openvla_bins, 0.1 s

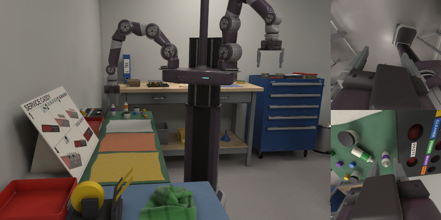R -341 -39 1730, -1 97 23, -99 2 -12, 42. L 526 -227 1349, 0 97 22, -93 -8 35, 94. Base. Camera 431, 1 -97 -22

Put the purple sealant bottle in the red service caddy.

128 135 130 128 128 128 114 128 128 128 128 128 128 255 128 128 128
